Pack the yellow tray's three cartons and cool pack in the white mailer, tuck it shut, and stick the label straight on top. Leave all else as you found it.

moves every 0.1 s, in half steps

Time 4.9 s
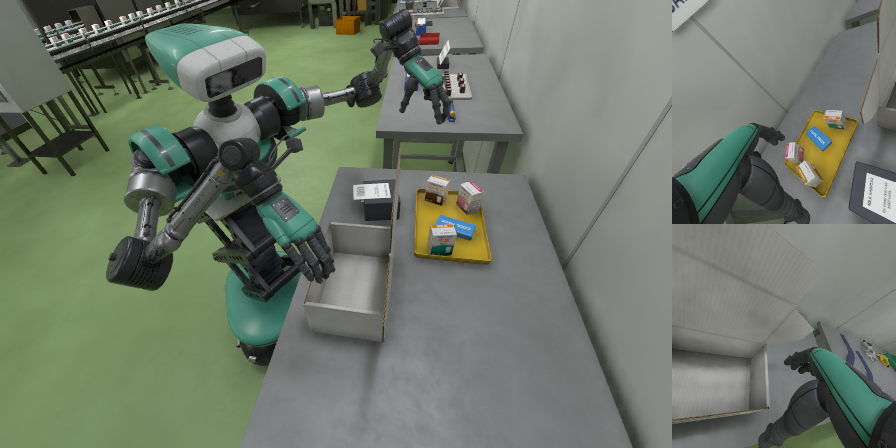C543 R477611350501600500575499433096t515489623i521604625m504606625r487606622l472603603e391614352 L550593456500600500426499567096t515512623i523396625m506395625r490460567l479461560e518602532

R489502483498490498500t500511501i500489501m500488500r500488500l500492504 L502514480500508502500t500488501i500514501m500512500
R481506465499482496500t500515501i500486501m500488500r500488500 L507530461499516504500t500486501i501512500m500512500
R473510447499472494500t500509500i500492500m500494500r500494500l501495502 L511544441497524503500t500488500i501511500m500512500
R465512435500466492500t500513501i500494501m500497500r500494500l500494502 L514554425497530505500t500489500i500504500m500511500
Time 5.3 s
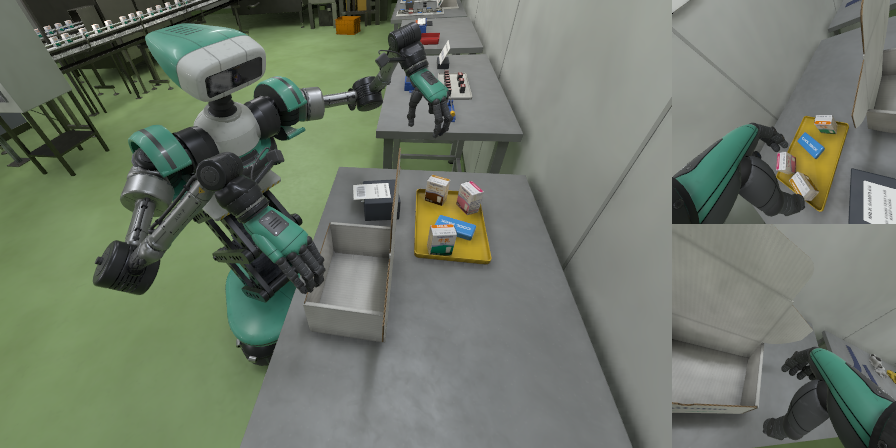C543 R472613342504600499584496446073t515504624i521590626m504593625r488593622l472595607e384616352 L552601446497600499436498577068t515495624i524413626m506411625r490460567l479461560e519605529

R462514430500464492500t500502500i500499500m500497500r500497500l500495502 L514558419497534505500t500494500i500504500m500505500
R462514428500462492500t500507500i500497500m500498500r500497500 L514562419497534505500t500499500i500499500
R464512429500462492500t501518498i500491500m500495500 L516562419495534505500t500491500i500505500m500503500r500500498l500500499
R462512428498462491500t500497500i500500499m500497500 L516562419494534507500t500498500i500502500m500503500r500500499l501500500
